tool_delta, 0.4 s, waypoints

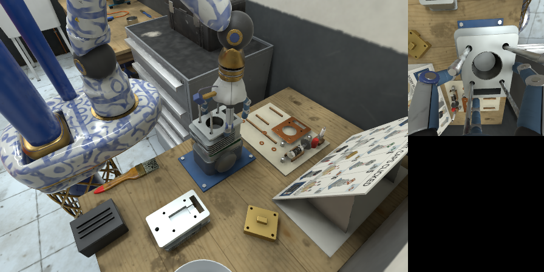R 42 441 458, -6 100 -4, -3 4 100, 103, tips 0 -36 148, 55 49 145, -60 35 147. Base. Camera 622, -3 73 68, 100 4 0

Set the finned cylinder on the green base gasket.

R500501506501502500485t500532487i470464500m500500500 B500500500
